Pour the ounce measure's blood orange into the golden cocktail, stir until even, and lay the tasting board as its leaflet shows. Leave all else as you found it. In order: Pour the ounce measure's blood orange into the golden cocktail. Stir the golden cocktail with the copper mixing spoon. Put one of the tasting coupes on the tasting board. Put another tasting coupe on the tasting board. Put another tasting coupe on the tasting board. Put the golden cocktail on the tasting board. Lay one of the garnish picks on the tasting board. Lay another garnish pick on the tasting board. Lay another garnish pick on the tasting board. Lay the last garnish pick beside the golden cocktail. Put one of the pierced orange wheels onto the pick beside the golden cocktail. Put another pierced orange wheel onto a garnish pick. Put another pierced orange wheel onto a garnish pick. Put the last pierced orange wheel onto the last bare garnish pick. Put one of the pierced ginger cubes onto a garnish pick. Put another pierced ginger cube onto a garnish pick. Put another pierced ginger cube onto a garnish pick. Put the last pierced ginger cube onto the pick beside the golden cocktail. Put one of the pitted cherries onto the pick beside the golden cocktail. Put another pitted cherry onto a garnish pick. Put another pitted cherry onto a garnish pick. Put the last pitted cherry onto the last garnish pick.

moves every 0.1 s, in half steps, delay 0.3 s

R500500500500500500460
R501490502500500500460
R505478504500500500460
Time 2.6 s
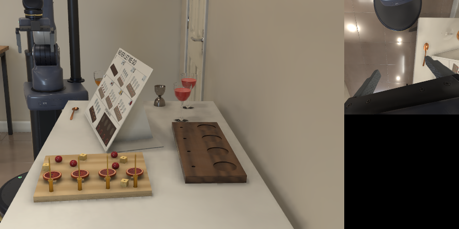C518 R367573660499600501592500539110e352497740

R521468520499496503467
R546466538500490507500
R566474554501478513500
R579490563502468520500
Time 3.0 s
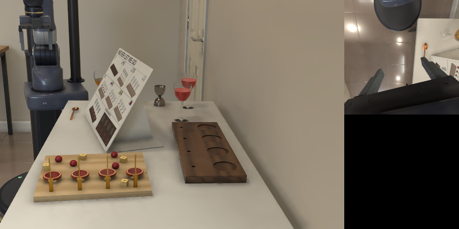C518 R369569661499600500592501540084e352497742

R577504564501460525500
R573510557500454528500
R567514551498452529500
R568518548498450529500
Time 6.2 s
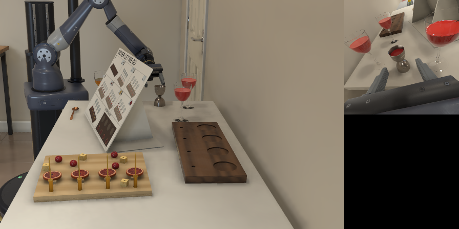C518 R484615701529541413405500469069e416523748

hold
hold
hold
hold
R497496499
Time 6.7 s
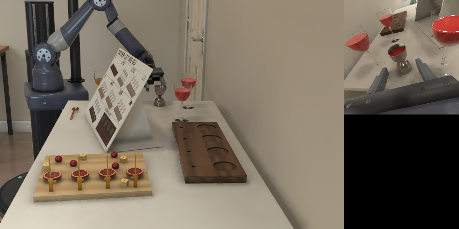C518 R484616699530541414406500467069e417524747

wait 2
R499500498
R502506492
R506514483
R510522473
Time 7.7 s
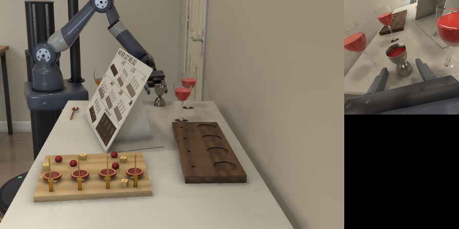C518 R487621694530541414405500467069e420528744

R507506480
R503502489
hold
hold
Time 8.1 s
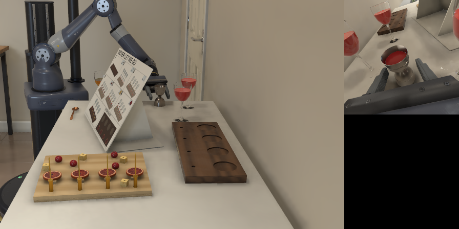C518 R489623687530541414405500467069e423531740

hold
R498498501500500500460
R498498501500500500460
R498498501500500500460
R498498501500500500463
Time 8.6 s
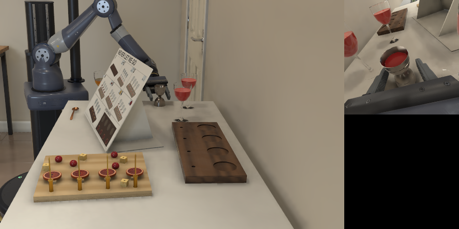C518 R489624687530541414406500467067e423531739

hold
hold
hold
R497500499
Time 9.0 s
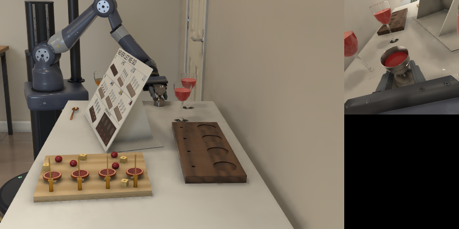C518 R490623687530541414405500467033e423531739

R497492499
R497482499
R497462499500504500500
R495446499500510500500
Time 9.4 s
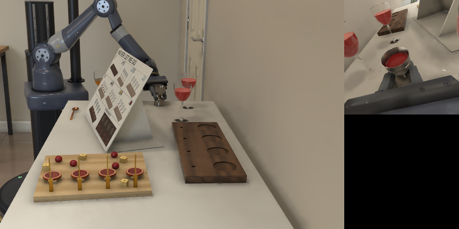C518 R489623687530541414406500467030e422531739

R492428498499520498500
R486416496499530498500
R479410496500540500500
R472408496501546502500
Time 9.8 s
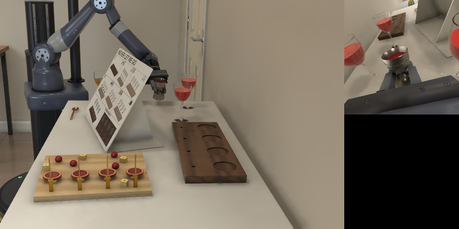C518 R489612686523541411403500475029e418526740

R465410495500548500500
R458412495500548500500
R444418491498548501500
R431428490498548501490
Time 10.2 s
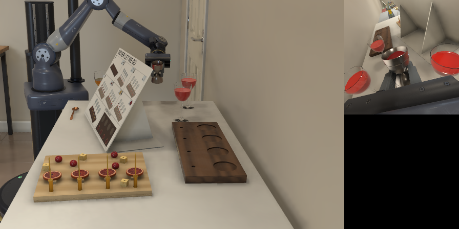C518 R483593686494541409400500507029e415523741

R420450487498546501500
R415472485498544501500
R418496488498540501500
R429512491500534500500
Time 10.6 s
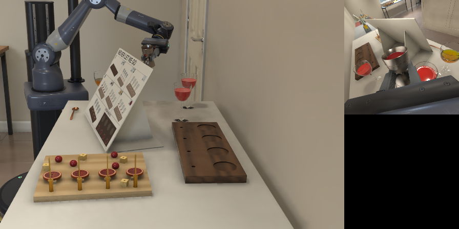C518 R469578684463541417408500540029e413521738

R444522491500526500500
R456524493500516500500
R472522496500508500500
R485516497500504500500
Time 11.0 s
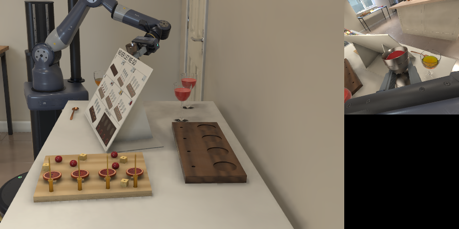C518 R455580682444541428421500562029e412520734

hold
R497502499
R497498499499500498500
hold
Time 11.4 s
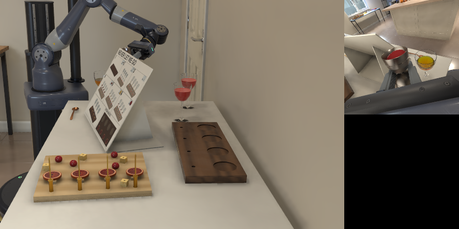C518 R451584681440541431424499565029e412520733

R498498501
hold
hold
hold
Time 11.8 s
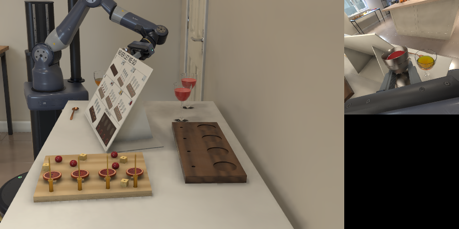C518 R451584681441541431424500565029e412520733

hold
hold
hold
hold
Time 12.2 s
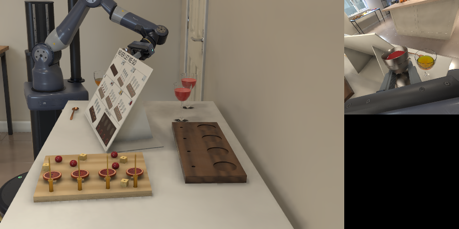C518 R451584682441541431424500565029e412520733

hold
R491498505497500502500
R481498511494500506500
R468496521491500508500
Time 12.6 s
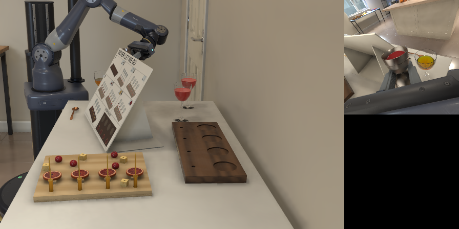C518 R451584682441541431424500565029e412520733

R457494530487500510500
R449494535487500513500
R446498534490500511500
R451502527497502502500
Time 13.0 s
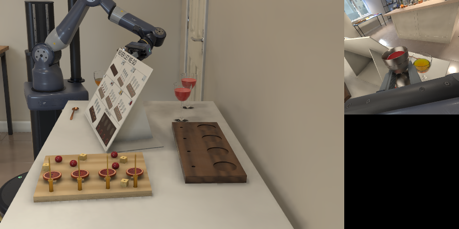C518 R445583686439533428424500565029e410519736

R464506517506502494500
R476512507514502489500
R487518501520500483500
R492526495525500479500
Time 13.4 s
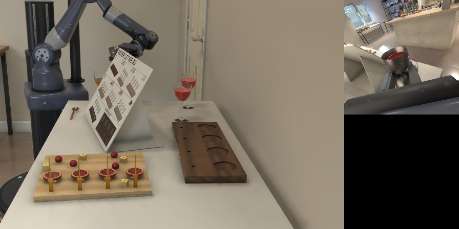C518 R435584692438529427424500565029e405515739

R495530496528500477500
R499530498530500476500
R500526500530500476500
R501520502531500475500
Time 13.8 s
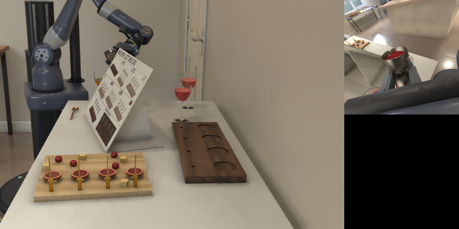C518 R433589691444550434424500565029e399510737

R502512503530500473500
R503506505530500473500
R504502507530500476500
R503500505530500476500
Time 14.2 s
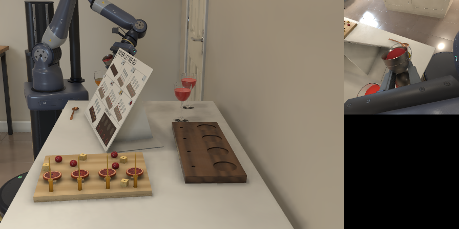C518 R434594692455573448424500565029e390506735

R503496505530500476500
R502492503529500474500
R502490503529500474500
R500490504531500475500
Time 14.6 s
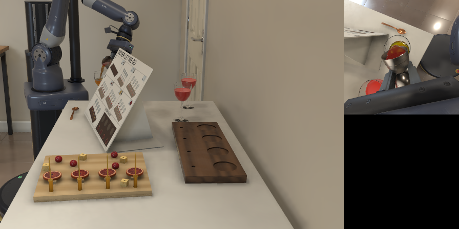C518 R435595693471590466424500565029e381502734

R499488503530500476500
R500486500530500476500
R500486500530500476500
R499486498530500476500
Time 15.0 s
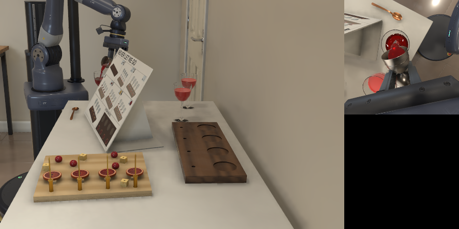C518 R436593694489599488424500565029e372500733

R496484498529500474500
R496484498529500474500
R495484496530500476500
R495486496526500478500
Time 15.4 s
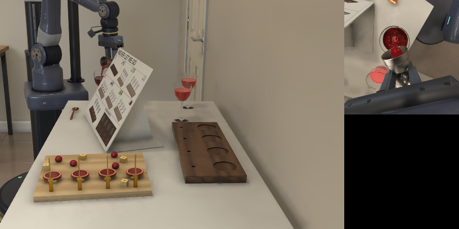C518 R436590694508599510424500565029e367499732

R495488496524500481500
R495490496516500488500
R496494498509500492500
R497498499504500495500
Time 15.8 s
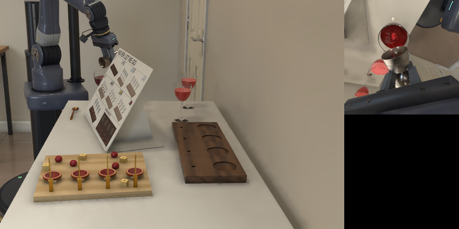C518 R435587693525592529424500565029e365499729

hold
R498498501
hold
hold
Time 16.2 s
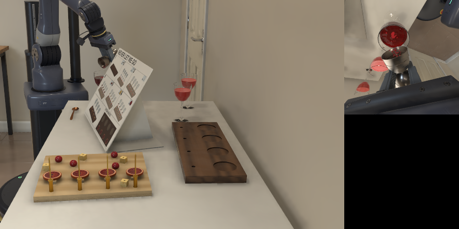C518 R435587693529590533424500565029e365499728

hold
hold
R498502501496500505500
R499504503491500508500
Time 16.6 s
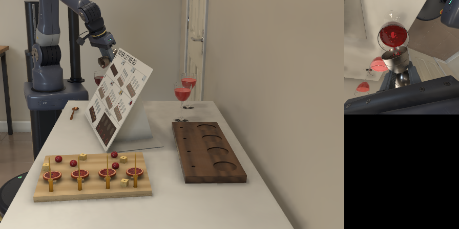C518 R435587693528590533424500565029e365499729

R502508503483500515500
R500512504474500522500
R500516504465500528500
R502518503459500533500
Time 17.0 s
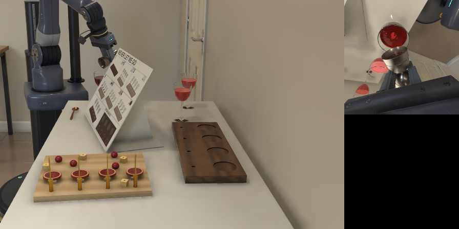C518 R435588693523594527424500565029e365499730

R499518503457500537500
R498518501456500535500
R496514498456500535500
R494512494457500537500
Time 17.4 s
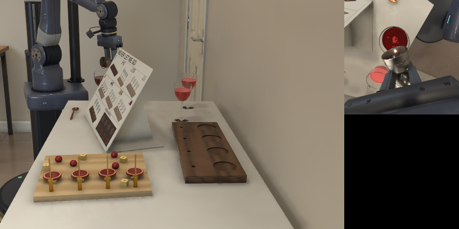C518 R436592694498600498424499565029e370499732

R491510493457500537500
R491506493456500535500
R491498493459500533500
R491492493463500531500
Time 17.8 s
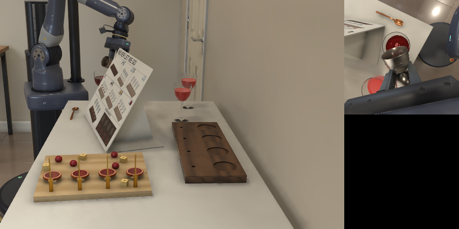C518 R435595693471590467424500565029e381502734

R491490493469500525500
R495488496476500519500
R496482498487500513500
R499472498492498507500
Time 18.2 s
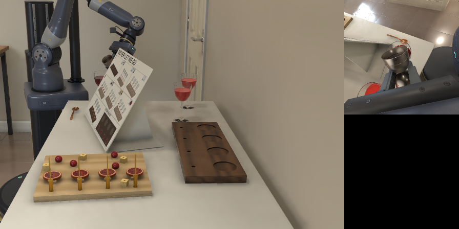C518 R434594691453568444424500565029e392507736

R506448499496494505500
R519426496496488505500
R543416493491480505500
R567420491488472507500
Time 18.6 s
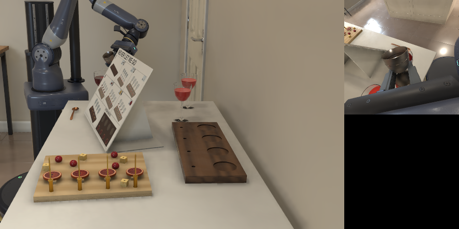C518 R434587691450561438423500563029e393507737

R592444490484464509500
R611472488482460508500
R616512488481458507500
R614542489480456505500
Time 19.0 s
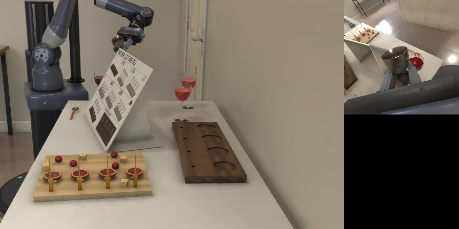C518 R449571689460553425412500547029e394508739

R603570490480454502500
R590588491480454502500
R571602495479454501500
R556610497481456500500
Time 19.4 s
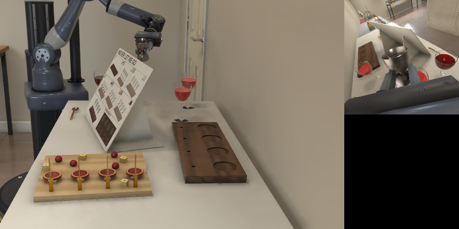C518 R473578686484539410402500517029e408516741

R541608499483458498500
R528602500485462497500
R516592500488470495500
R509578499491478496500
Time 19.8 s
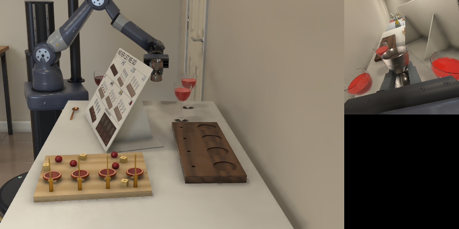C518 R487600685514525404401499486029e418526742

R504562500495486499500
R500546500497492499500
R497532499
R497522499
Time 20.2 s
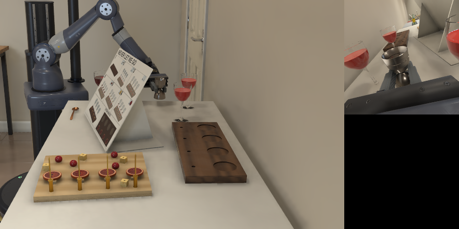C518 R490617685531517406405500469029e426536741

R498510501
hold
hold
R497502499503500501536
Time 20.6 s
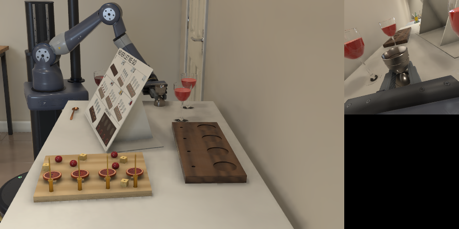C518 R490622685532517407405500467029e429540741

hold
hold
R497496502
R493490511
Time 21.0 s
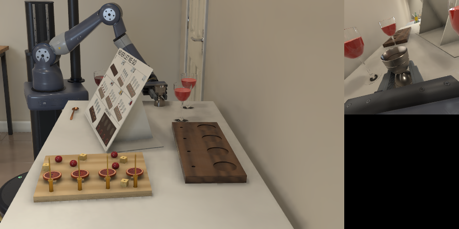C518 R490623685532517407406500467044e429540741

R488482523
R478470538501502497500
R468456552502508496500
R454442564505518492500
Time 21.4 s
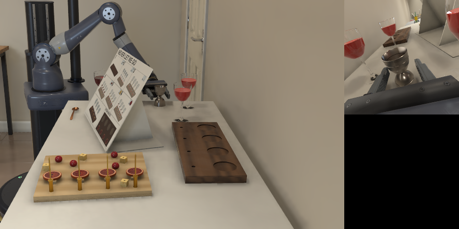C518 R489621688532518407406500467065e428538742

R443434568506528487500
R434432562510538482500
R428432552513546478500
R427436538512552477500
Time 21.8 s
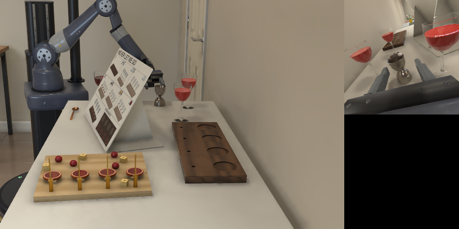C518 R480609701522519404402507479065e420529751

R429442526512554477500
R426446513510554478500
R423448504509554476500
R423452492509554476500
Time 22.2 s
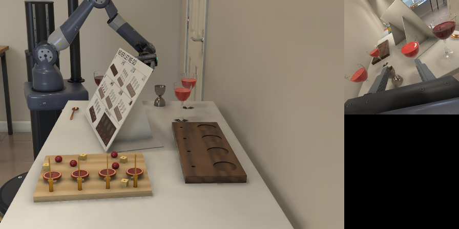C518 R465596710491526404404524515065e412521755

R423454483507556477500
R422458474507556477500
R425464468507554477500
R427470459506554478500
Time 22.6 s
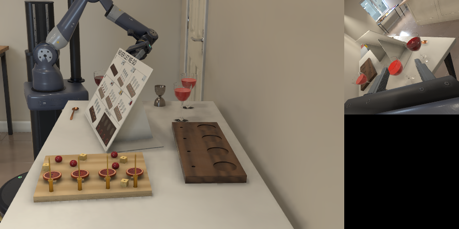C518 R449586710461536416423537552065e405514750

R431474455504554479500
R434478451504554479500
R436484447506556478500
R440490442507554480500
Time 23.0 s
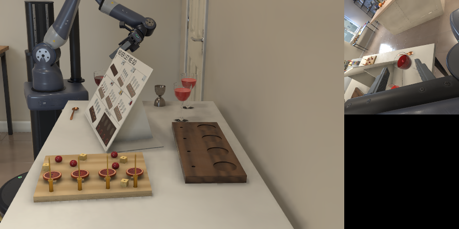C518 R433579702438548438456545578065e397509741

R444494440505554481500
R446498439505554481500
R449502437505552481500
R452508435505552481500
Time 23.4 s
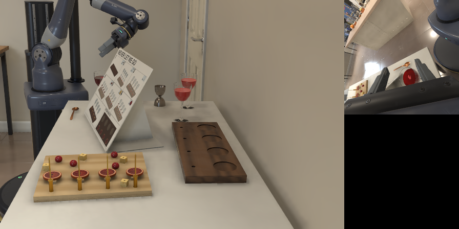C518 R420577690427561469499545589065e390506731

R458514432505554481500
R461520430505554481500
R464524431506552483500
R467530431508552482500
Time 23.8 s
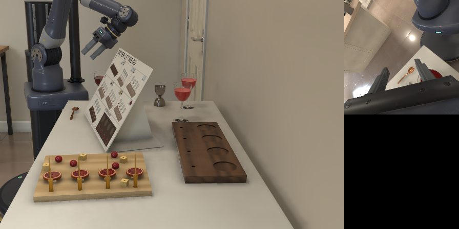C518 R410579676431572501541538583065e385507719

R470538429507552480500
R476546431507552480500
R483554431509552481500
R488562437509552481500
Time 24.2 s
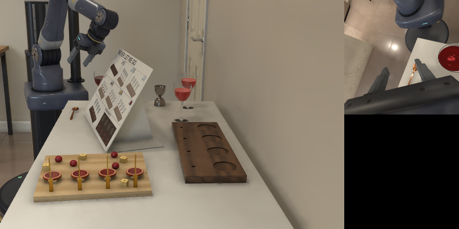C518 R403585661448580530575526561065e383511705

R494566443509550481500
R499570452508542482500
R504574460507534484500
R507570473505526488500
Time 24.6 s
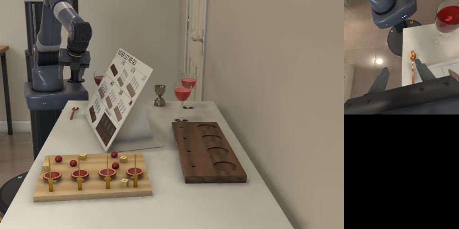C518 R401599647476583551595510528065e379521688

R508564479502516492500
R507548489500508496500
R504530495
R502512499
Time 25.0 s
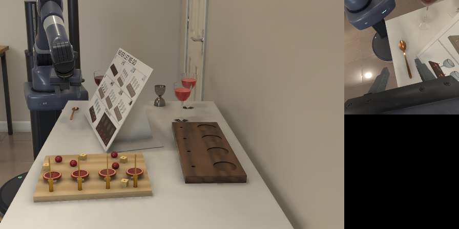C518 R402614640494582557600501509065e377530677

R500504500
hold
hold
R500506504500500500461
